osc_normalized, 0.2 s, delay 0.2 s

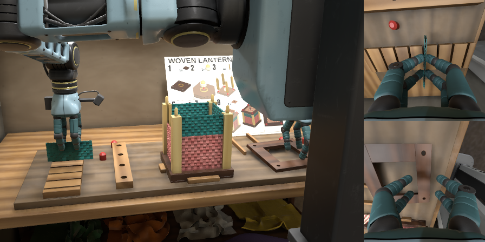R 350 -113 69, 2 0 -100, -98 -19 -2, 46, tips 19 -31 131, 19 31 131, -19 31 131, -19 -31 131. L 401 485 96, 0 0 -100, -100 0 0, 0, tips 18 8 130, 19 -6 130, -19 -7 131, -19 7 131. Base. Camera -502 333 414, 95 -14 -28, -15 -99 0

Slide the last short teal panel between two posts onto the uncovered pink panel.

[0.000, 0.000, 0.000, 0.000, 0.000, 0.000, 0.18, 0.000, 0.000, 0.000, 0.000, 0.000, 0.000, 0.000, 0.000, 0.000, 0.000, 0.000, 0.000, -0.021, -0.263, 0.185, -0.005, -0.002, -0.389, 0.99, 0.000, 0.000, 0.000, 0.000, 0.000, 0.000, 0.000, 0.000, 0.000, 0.000, 0.000, 0.000, 0.000, 0.000, 0.000]
